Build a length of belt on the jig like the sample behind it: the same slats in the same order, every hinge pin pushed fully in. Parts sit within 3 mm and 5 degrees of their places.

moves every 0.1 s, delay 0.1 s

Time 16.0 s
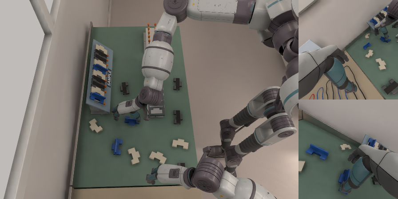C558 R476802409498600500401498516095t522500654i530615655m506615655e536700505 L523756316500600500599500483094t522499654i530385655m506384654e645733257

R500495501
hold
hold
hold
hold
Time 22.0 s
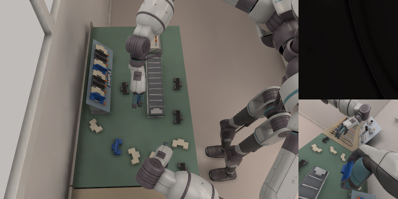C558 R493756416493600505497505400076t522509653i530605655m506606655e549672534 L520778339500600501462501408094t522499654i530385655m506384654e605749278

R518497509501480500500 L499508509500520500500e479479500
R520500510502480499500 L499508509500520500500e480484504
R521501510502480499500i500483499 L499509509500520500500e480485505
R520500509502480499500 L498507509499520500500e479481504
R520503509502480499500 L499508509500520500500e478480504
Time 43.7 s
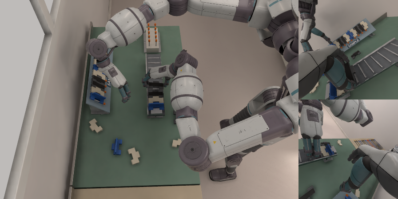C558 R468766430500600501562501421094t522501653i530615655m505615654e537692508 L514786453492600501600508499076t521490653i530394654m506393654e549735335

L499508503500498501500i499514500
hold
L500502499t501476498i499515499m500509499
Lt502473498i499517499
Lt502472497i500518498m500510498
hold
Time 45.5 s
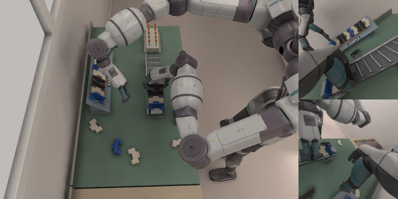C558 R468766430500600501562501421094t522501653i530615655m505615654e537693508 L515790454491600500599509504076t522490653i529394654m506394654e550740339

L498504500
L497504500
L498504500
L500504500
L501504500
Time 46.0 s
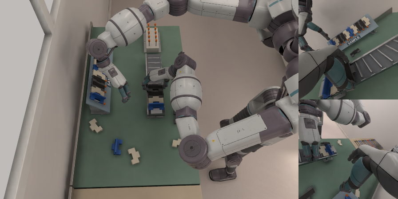C558 R468766430500600501562501421094t522501653i530615655m505615654e537693508 L514793453491600500599509504076t522490653i529394654m506394654e551741339

L501504500
L501503500
hold
hold
hold
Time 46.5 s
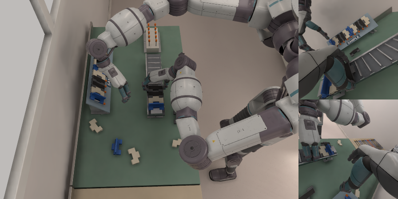C558 R468766430500600501562501421094t522501653i530615655m505615654e537692508 L514794453491600500599509504076t521490653i529394654m506394654e551741339

hold
L500500500t501488500i500508500m500504500
Lt501500500i500501500m500501500
Lt500501500i500499500m500499500
L500499500
L500496500t500501500i500499500m500499500e498495499
L500492500i500499500m500499500
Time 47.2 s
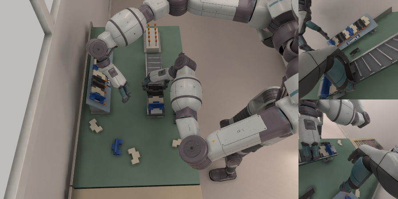C558 R468766430500600501562501421094t522501653i530615655m505615654e537693508 L514794453491600500599509504080t521493653i529392654m506392655e551742339

L498485497500502499500t500504500i500495500m500495500
L496482493500505499500t500508500i500492500m500492500
L491479485500509500500t500506500i500494500m500494500
L487479479500512500500e501477466
L483483472499516499500e505474457
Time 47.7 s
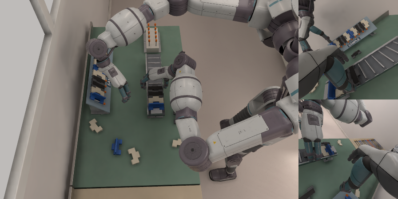C558 R468766430500600501562501421094t522501653i530615655m505615654e537692508 L512786451491600500600509497094t521499653i530385655m506385655e550736334

L480489467499518499500e510476452
L478494465500519499500e515479451
L478498464500520498500e517480453
L478499464500520498500e518480457
L477500464499520499500e518480461
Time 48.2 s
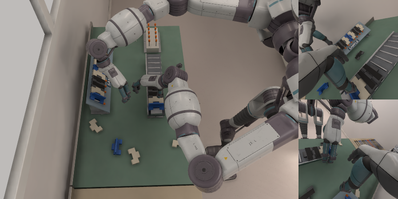C558 R468766430500600501562501421094t522501653i530615655m505615654e537693509 L503781435493600501594507466094t521500653i530385655m506385655e555724311

L477501464499520499500e517480466
L477501463500520499500e515479470
L477501463500520499500
L477501463500520499500
L475501462500519498500
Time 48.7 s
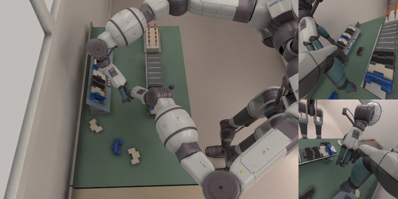C558 R467766429500600501561501421094t522501653i528616654m505615654e537693508 L492781417495600501575505434094t521500653i530385655m506385655e563713295

L472504458501517496500
Ri509497501 L470508457502516495500
Ri513496502 L468513454503514493500
Ri515494503 L467519452504511490500m496504501
R500500500500500500500i517491503 L501500501500499500500
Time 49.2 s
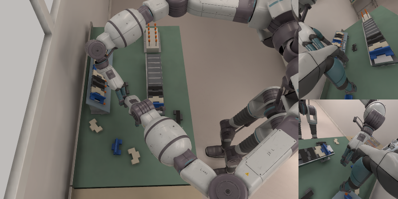C558 R465767427501600503554502416098t522501653i518620652m503618654e536692506 L483782403488599497539502408097t521500653i530385655m512380653e565708291

Ri519489504m502497500 L507497508502491499500m492509502
Ri514487503m502498500 L507496510m493508501
Ri505493501 Lm494505500
hold
Ri504494501 Lt500499500
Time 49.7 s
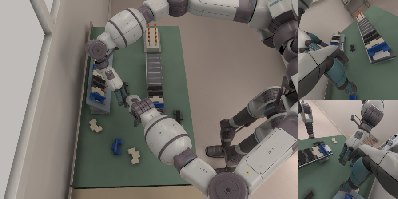C558 R465766427501600504550503413094t522501653i532614655m506616654e536692506 L484782404483598494534501406095t521500653i530385655m506385654e564707292

R501500502 L496503493503495495500
R502499504i504495501 L500502494503496494500m498504501
R501497506498496501500i504495500 L504501493504496492500
R498496507i503495500 L507502492505496491500
R496495508498496500500 L511504491505496489500m499504500
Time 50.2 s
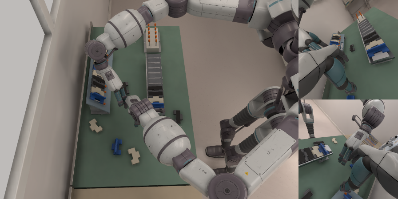C558 R464766426501600503551503414094t522501653i532616655m506616654e536693506 L485782403487599496535500406094t521499653i530385655m504385655e565707292

R495495507497496500500 L513504492506497488500
R495496504 L513501495505497489500m500501500
R496496502498499501500i497504500 L511501498504498492500m502497500
R498497501i496505500 L507500499m503496500
R499499501i496505499 L503500499501500498500
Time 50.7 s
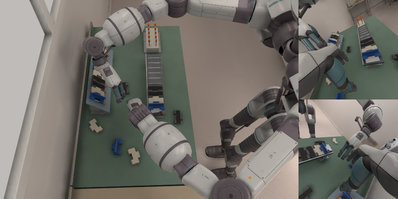C558 R462764429500600500553500415091t522501653i535610655m506616654e536693506 L491782401502600502538501408092t521499653i530385655m503389655e568709289

hold
Ri499501500
hold
hold
R500499500
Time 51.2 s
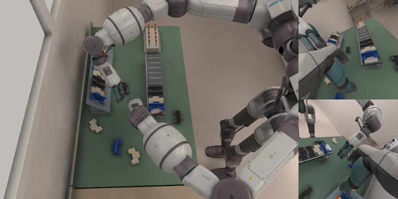C558 R462764429500600499553500415094t522501653i530615655m506616654e536693507 L492782400505600504538501408093t521499653i530385655m506385655e568710288

hold
hold
hold
L496503497500502500500
L491506492500504500500
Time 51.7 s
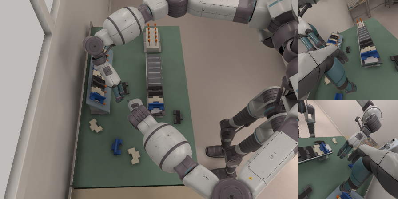C558 R462764429500600499553500415094t522501653i530615655m506616654e536693506 L492782400505600503538501408093t521499653i530385655m506385655e568710288

L484511484500507501500
L476515476499511502500
L469519468499514502500
R500501499 L464520465499516502500e490513516
R504502497500499500500 L464522465499516502500e487512520
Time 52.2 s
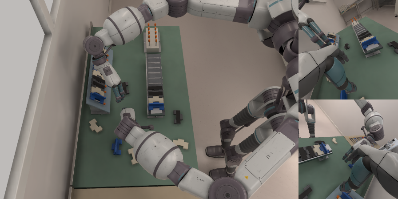C558 R462764429499600500553500415094t522501653i530615655m506616654e536693507 L481789389503600502521502402094t521499653i530385655m506385655e567715291

R511504494500497500500 L466522467499515502500e485512524
R521508488500494500500e501499504 L472521472499513502500
R531512482500491499500e501501504 L478517479499510502500
R540516476500489499500e501503504 L487514487498506501500
R545518473500488500500e501505503 L493509493498503501500
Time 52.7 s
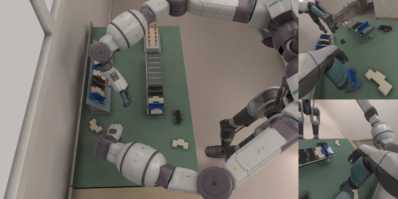C558 R472768423500600500562500421094t522501653i530615655m506615654e537693508 L466800374501600502498502400093t521499653i530385655m506385655e560722302

R547518472500487500500e501506500
R547518471500487499500e500507496
R548519471500487499500e498508493
R547519471500487499500e498508491 L500501500500500500500
R546518471500487499500e497508488
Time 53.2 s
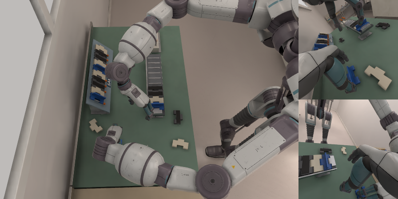C558 R494777410500600500576501436094t522501653i530615655m506615654e537696507 L465801373500600500496500400093t521499653i530385655m506385655e559722304

R547519471500487499500e497509485
R548520472500488499500e497510483
R547518471500488499500e497509481
R547518471500487499500e496510478
R548520472500487499500e496512475
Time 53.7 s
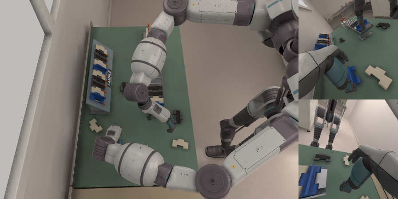C558 R521787394500600501590500457094t522501653i530615655m506615654e535700499 L465801373500600501496501400094t521499653i530385655m506385655e559722305

R545519472500488500500e497511474
R542517473499488500500e498510473
R537518478500490499500e498512475
R528517484500492499500e499512480
R517512490
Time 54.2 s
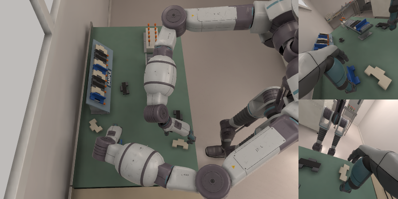C558 R542797381500600501597500476094t522501653i530615655m506615654e533706486 L465802373500600501496501400093t521499653i530385655m506385655e559722305

R508507495499498500500
R503504499500499500500
hold
hold
hold
hold
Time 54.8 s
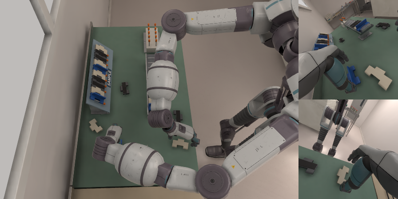C558 R546800379500600501598500479094t522501653i530615655m506615654e533708482 L465801373500600501496501400093t521499653i530385655m506385655e559722305

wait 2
R500503500
R500508500
R500516500
R500522500499500500500t500502500m500498500e502511497
R500523500t500505500i500496500m500495500
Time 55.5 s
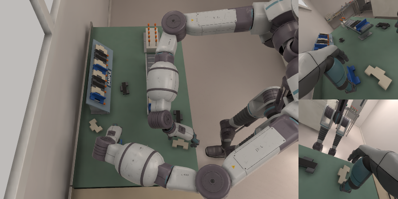C558 R546804379500600501598500479094t522501653i530615655m506615654e534711481 L465801373500600501496501400093t521499653i530385655m506385655e559722304

R499521500t500508500i500493500m500491500
R500515500t500510500i500490500m500489500
R500509501t500504500i500491500m500495500
Rt499499500i500496500m500501500
R500504501t500507500m500498500
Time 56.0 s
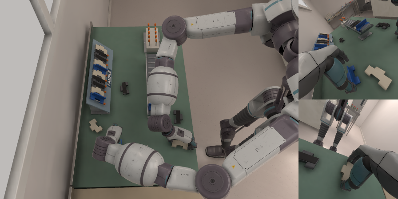C558 R546812379500600500598500479079t522507653i530607655m506607654e535715480 L465801373500600501496501400093t521499653i530385655m506385655e559722305

Rt501523499i500489500m500493500
Rt502538496i500480499m500488499
Rt502540494i500477497m500487498
Ri500476497m500485498
Rt502536495i499478498m500486498
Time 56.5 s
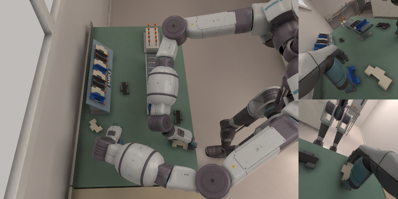C558 R546812379500600500598500479076t522510653i530606655m506606654e535715480 L465801373500600501496501400093t521499653i530385655m506385655e559722305

Rt502534495i499480498m500487498
Rt502529497i499483499m500489499
R500501500t502526498i500485499m500490499
R499497501t501523498i500487499m501491499
R498489505500500500500t501521499i500488500
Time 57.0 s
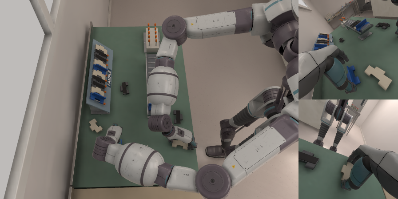C558 R546812379500600500598500480076t522509653i529605655m505606654e535716480 L465801373500600501496501400093t521499653i530385655m506385655e559722305

R495480511500499500500t501520499i500489500m500492500e497484511
R492472520500498501500t501521499i500488500e497477519
R490469529500497501500t501525498i500486499m500491499e499476527
R487466537500497501500t501526498i500484499m501490498e502475534
R484467543501496501500t501527498m501489498e504475537 L500500500
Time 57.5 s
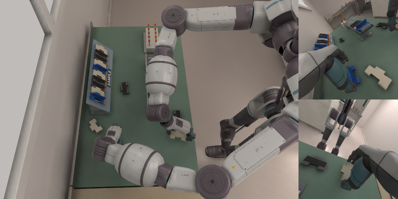C558 R542800388498600500598502483076t522509653i530606655m506606655e534708488 L465801373500600501496501400093t521499653i530385655m506385655e559722304

R483468545501496501500e505476538
R484470546501496501500t501526498m500490499e506477538
R483473547501496501500e509479538
R481478549501496501500e511482537
R481486551501496501500e512486536
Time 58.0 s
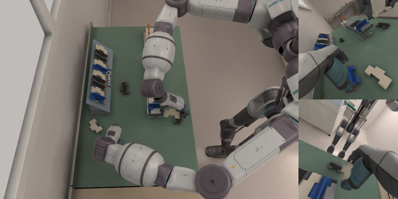C558 R533784412496600500599504490076t522509653i530606655m506606655e537695509 L465801373500600501496501400093t521499653i530385655m506385655e559722304

R481493553501496501500e513490535
R480497555501496501500e515493535
R479498555501496501500e516493533
R480502555501496501500e516495531
R481504554501496502500e516497529
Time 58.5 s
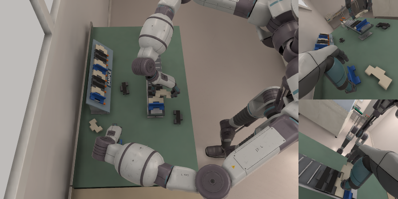C558 R523781440494600500600506497076t522509653i530606655m506606655e544690528 L465801373500600501496501400093t521499653i530385655m506385655e559722304

R481506551501497502500e515499526
R483510545501497502500e513501520
R487515535501497501500e508504513
R491516522
R495513511
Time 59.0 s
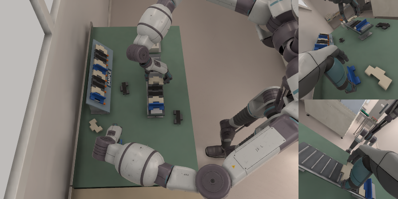C558 R514785462491600499600509502076t522509653i530606655m506606655e551690540 L465801373500600501496501400094t521499653i530385655m506385655e559722304

R498508503501499501500
hold
R501502499
hold
hold
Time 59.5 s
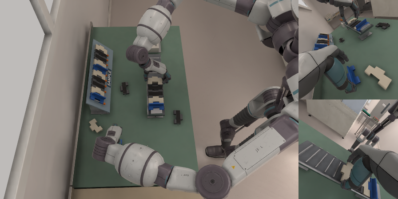C558 R513788464491600500600509504076t522509653i530606655m506606655e552692541 L465801373500600501496501400093t521499653i530385655m506385655e559722304

Rt502526498
hold
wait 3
R501500500
hold
hold
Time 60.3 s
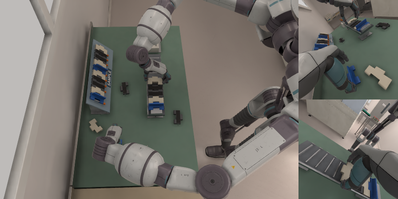C558 R514789464491600500600509504076t522509653i530606655m506606655e552692541 L465801373500600501496501400093t521499653i530385655m506385655e559722304

hold
R502501499500500499500 L500504500
R504503499 L499508500
R503504499 L499515500
R501503500 L499519500t500498500i500502500m500502500
R499503500 L500521501t500494500i500505500m500505500
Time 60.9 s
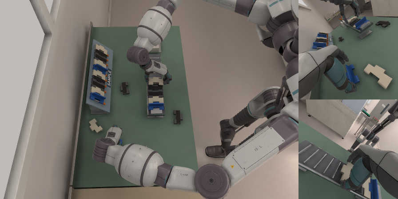C558 R515790464492600500600508504076t522509653i530606655m506606655e552693541 L465805373500600501496501400093t521499653i530385655m506385655e559724305

R499504500 L500520500t500491500i500509500m500508500
R498503500 L500514500t500495500i500510500m500510500
R497503500 L500508500500500500500t500495500i500505500m500505500
R498504500 L500504500t500494500i500503500m500501499
R500505500 Lt501478499i500511500m500504499
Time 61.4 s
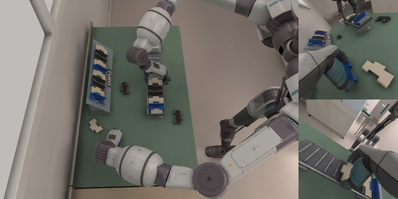C558 R514791464492600500600508504076t522509653i530606655m506606655e551694540 L465812373500600501496501400079t521493653i529394654m506394655e559728308

R501505500 Lt502464496i500521499m500510499
R500504500 Lt503462495i500524498m500512499
R500503500 Li500525498m500514499
Lt502466496i500523498m500513499
Lt502469496i500521498m500512498
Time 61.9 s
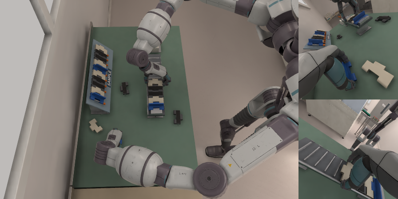C558 R514793464492600500600508504076t522509653i530605655m506606655e551695540 L465812373500600501496501400076t521490653i530394655m506393654e559729309

Lt502471497i499519499m500510499
Lt502473497i499517499m500509499
Lt502475498i499516499
Lt501475498i500516499m500508499
Lt501476498
Rt501520499i500489500m500493499
Rt500507500i500496500m500498500 L501500499
R500499500t500499500i500501500m500501500 L501496500
L502489504500502500500e498491498
Ri500501500m500501500 L505481510500505500500
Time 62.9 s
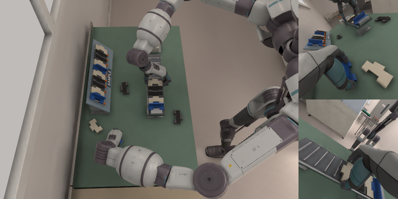C558 R514793464492600500600508504079t522507653i530607655m506607655e551695540 L465812373500600501496501400076t522490653i530394655m506394654e559728308

R500496500t500499500i500501500m500501500 L510476520499509501500
R501493501t500498500i500503500m500503500e500494500 L515476528499513501500
R498488503500502500500t500494500i500507500m500507500e501491502 L518475536499517500500
R495484507500504500500t499494500i500507500m500508500 L520474541499519500500
R491483513500508499500t499496500m500505500 L522476544499520500500e487489517
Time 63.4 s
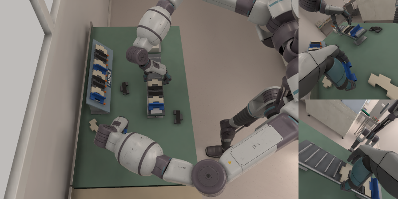C558 R513789464491600500600509502088t522503653i530612655m506612655e551693540 L471799386499600500474499403076t522490653i530394655m506394654e556722309

R486483519500511499500 L523476544499520500500e486489519
R481485525499515499500 L522475544499520501500e486489522
R479487528499518499500 L522478545499520501500e486490525
R478490530499519499500 L523483546499520500500e485492529
R477491531500519500500 L524489547499520500500e485495532
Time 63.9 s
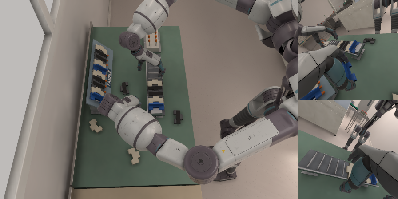C558 R505781476494600501597507477094t521500653i530615655m506615655e556690547 L483787409496600499442496419076t522490653i530394655m506394654e549717319

R477490531500519500500 L524493547499520500500e486497534
R477489531499519500500 L524495548499520501500e487498537
R477490531499519499500 L525499548499520500500e488500540
R477490531499519499500 L525500548499520500500e489499542
R477490531500519500500 L524500548499520501500e490499544
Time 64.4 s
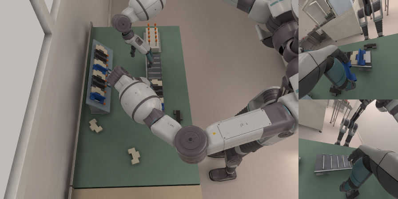C558 R493776492496600502584504445094t521500653i530615655m506615655e561689553 L495784434494600499417495445076t522490653i530394655m506394654e542715337

R477490531500519500500 L524499548499520501500e492499546
R477490531500519500500 L525499549499520501500e493498548
R477490531499519500500 L525499548499520501500e495497549
R478490530499519500500 L524501545499519501500e497499548
R478490531500519500500 L521503540499517501500e500499544
